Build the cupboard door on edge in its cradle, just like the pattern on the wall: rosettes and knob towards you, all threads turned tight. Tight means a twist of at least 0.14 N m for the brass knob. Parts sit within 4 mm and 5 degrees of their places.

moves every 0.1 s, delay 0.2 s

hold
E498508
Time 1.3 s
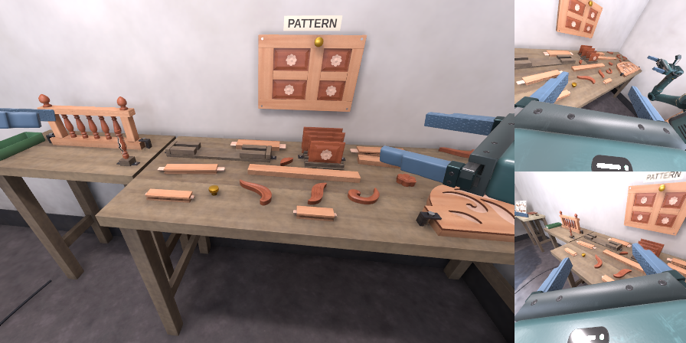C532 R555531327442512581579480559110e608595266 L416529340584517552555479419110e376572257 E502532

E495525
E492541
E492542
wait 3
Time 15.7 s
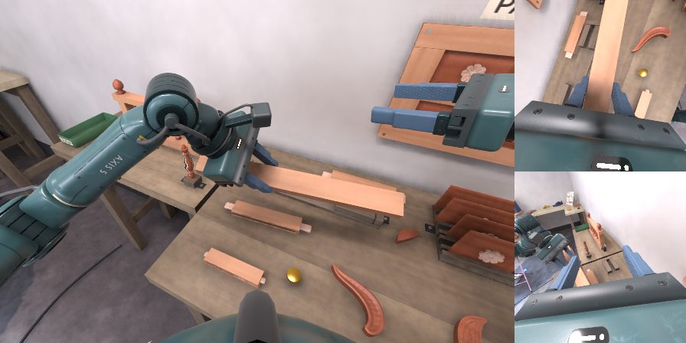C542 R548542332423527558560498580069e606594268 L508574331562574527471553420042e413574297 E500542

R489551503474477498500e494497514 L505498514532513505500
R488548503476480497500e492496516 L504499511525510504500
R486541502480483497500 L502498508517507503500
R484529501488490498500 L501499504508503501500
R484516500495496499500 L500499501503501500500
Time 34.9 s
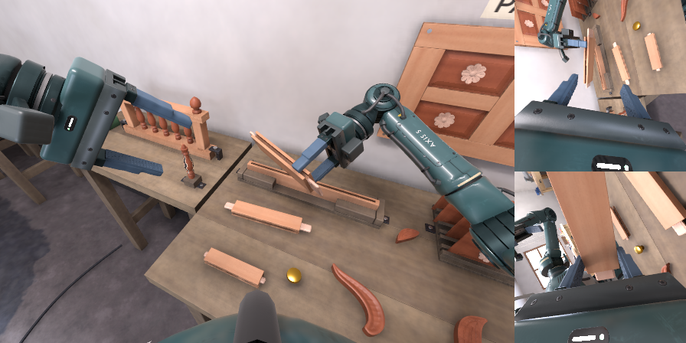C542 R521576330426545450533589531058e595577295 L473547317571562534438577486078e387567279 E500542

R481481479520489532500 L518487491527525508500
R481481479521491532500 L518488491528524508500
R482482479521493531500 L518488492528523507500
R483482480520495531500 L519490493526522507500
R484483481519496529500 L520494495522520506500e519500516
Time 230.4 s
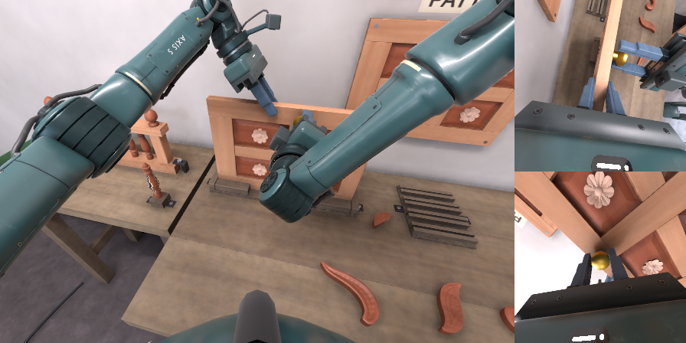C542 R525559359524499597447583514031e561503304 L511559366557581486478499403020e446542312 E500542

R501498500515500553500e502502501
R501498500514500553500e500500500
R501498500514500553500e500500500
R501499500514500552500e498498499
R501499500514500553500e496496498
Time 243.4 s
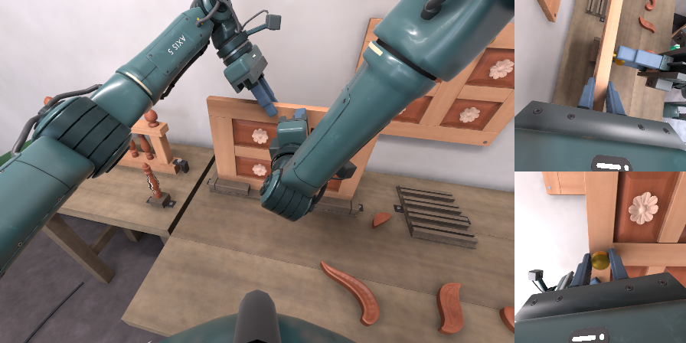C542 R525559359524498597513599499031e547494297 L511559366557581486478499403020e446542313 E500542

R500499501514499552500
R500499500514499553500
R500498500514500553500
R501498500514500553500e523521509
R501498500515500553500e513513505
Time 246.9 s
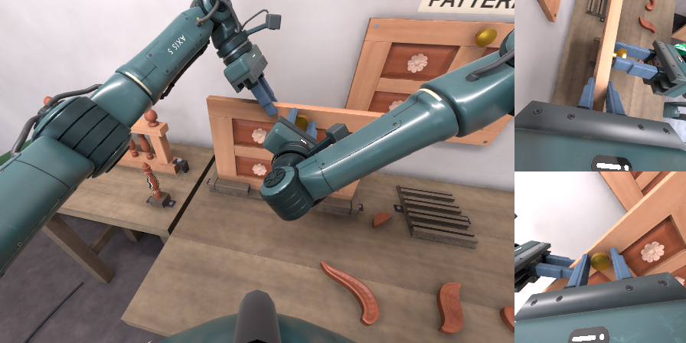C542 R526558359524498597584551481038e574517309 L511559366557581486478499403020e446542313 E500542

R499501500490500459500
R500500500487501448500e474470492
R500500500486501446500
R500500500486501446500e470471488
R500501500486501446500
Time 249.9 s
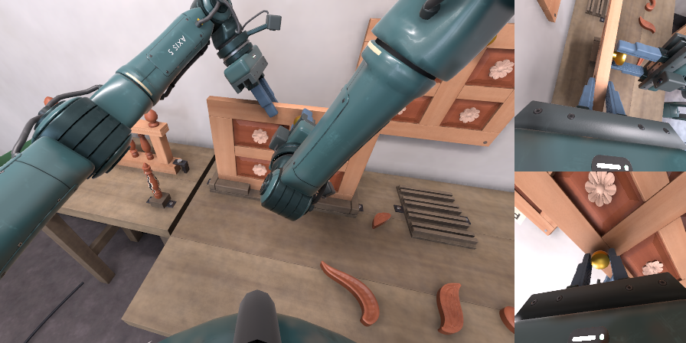C542 R525559359524498597449585514031e547494297 L511559366557581486478499403020e446542313 E500542

R501499500514500553500
R501499500514500553500
R501499500514500553500
R501499500514500553500
R501499500514500553500e518517507
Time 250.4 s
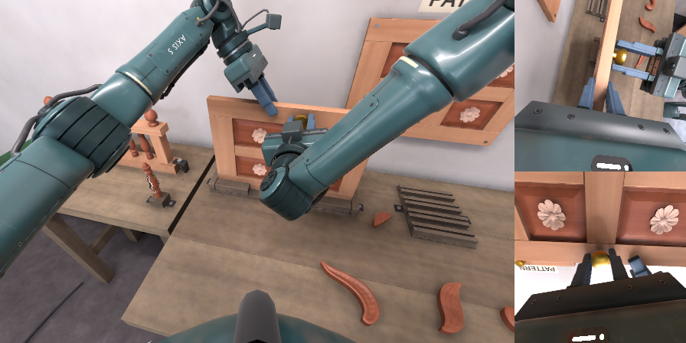C542 R525559359524499597403507524031e562504305 L511559366557581486478499403020e446542313 E500542

R501499500514500553500e507507503
R501499500514500553500e502502501
R501499500515500553500e500500500
R501499500515500553500e500500500
R501499500515500553500e500500500
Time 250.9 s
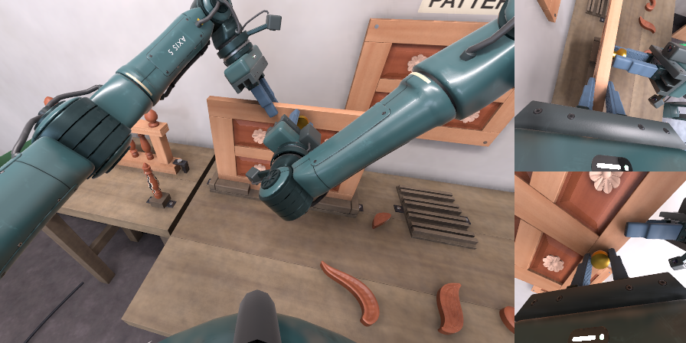C542 R525559359524499597439422514031e567509307 L511559366557581486478499402020e446542313 E500542

R501499500514499553500e501500500
R501499500515499553500e501500500
R501499500515500553500e500500500
R501499500514500553500e499500500
R501499500514500553500e500500500
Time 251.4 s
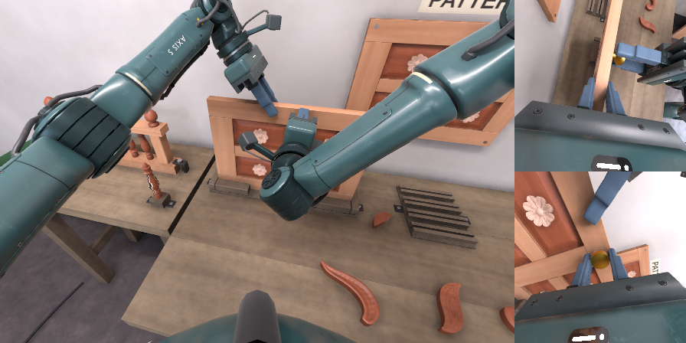C542 R525559359523499597527404492031e568509307 L511559366557581486478499402020e446542313 E500542

R501499500515500553500e500501501
R501499500515501553500e499502501
R501499500514501553500e499500500
R501498500514500554500e504504501
R501498500514500553500e512513504
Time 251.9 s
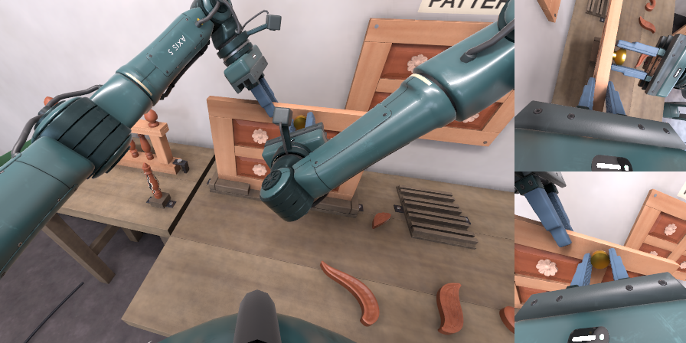C542 R525559359524499597592468477032e567510307 L511559366557581486478499403020e446542313 E500542

R501499500514500552500
R501500500511500541500e516522505
R501500500508500529500e508512502
R501500500504501515500
hold
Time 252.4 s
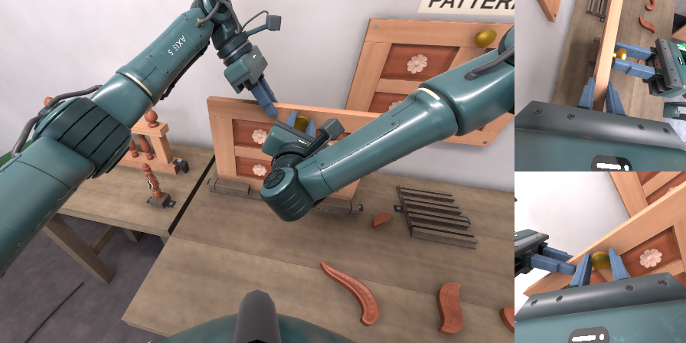C542 R525559359523498597587545480032e574517309 L511559366557581486478499402020e446542313 E500542

hold
R500500500500500501519 L499501500500500500516
hold
R500501500
hold
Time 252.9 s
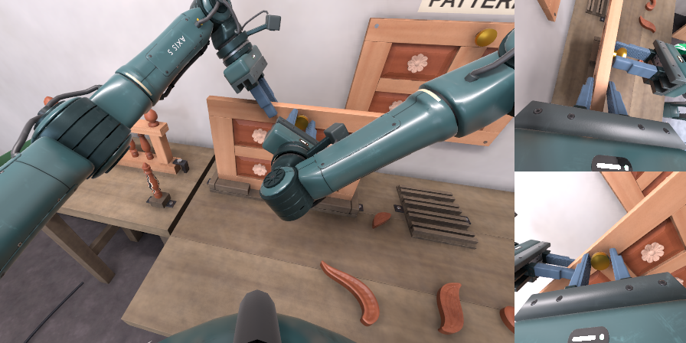C542 R526558359524498597585549480044e574517309 L511560366557581486478499402034e446542312 E500542

R500500500 L501499500
hold
hold
hold
R498500492 L496494501
R496501483 L491487502
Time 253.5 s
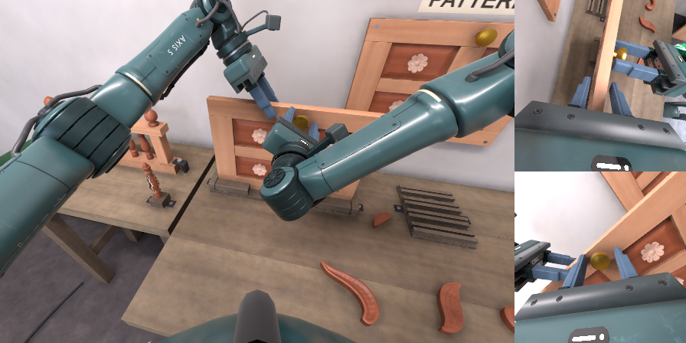C542 R526559359524498597585550480050e574518309 L511559366557581486478499403036e446542313 E500542

R493501473498500500500 L485479503
R491502466495500501500e485491500 L482475503
R489503460490500503500e478478496 L479472498
R489504458486500503500e478474493 L476471492
R491504465487500503500e486482494 L474471486
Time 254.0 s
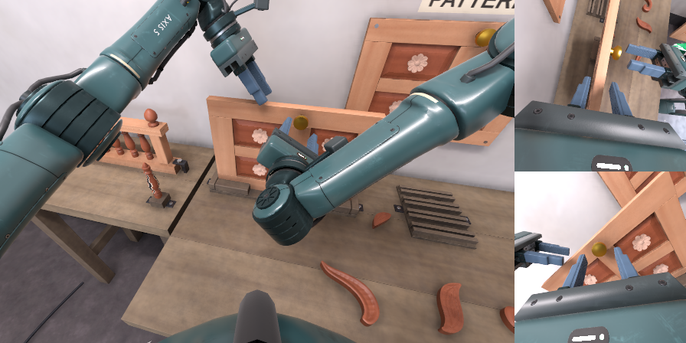C542 R522560345523506597584550477050e568514308 L503549367557581486478499403036e443535312 E500542

R494503476490501502500e492491497 L476473483e473493498
R497502488494501501500e496496499 L481480485e476491496
L487486489e481489497
L494493494
L498498498
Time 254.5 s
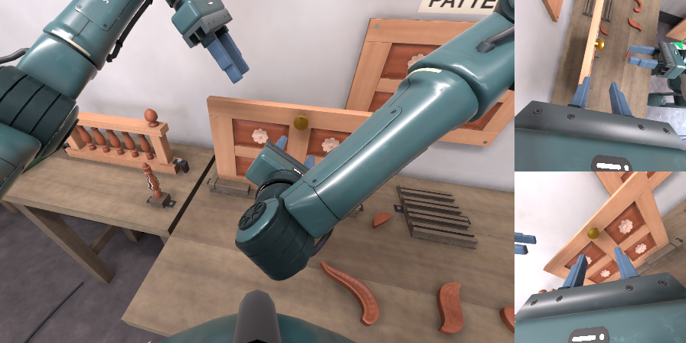C542 R519561334523521595582548469050e564509307 L493537360557581486478499403036e431531311 E500542

R500500500
hold
hold
hold
hold
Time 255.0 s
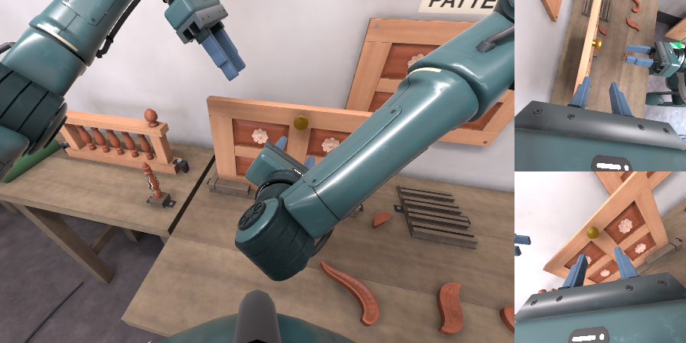C542 R519561334524521595582548469050e564509307 L492536359557581486478499403036e430531311 E500542

hold
hold
hold
hold
hold
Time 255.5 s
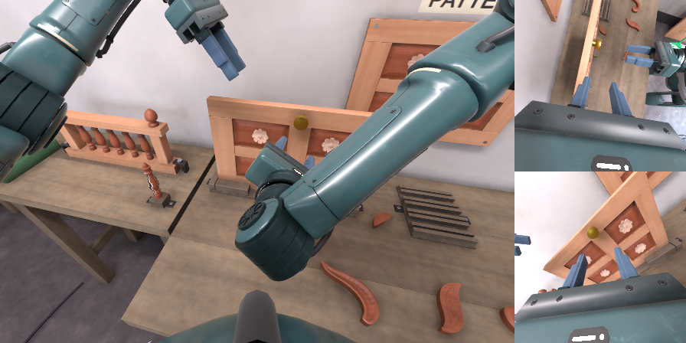C542 R519561334523521595582548469050e564509307 L492536359557581486478499403036e430531311 E500542

done
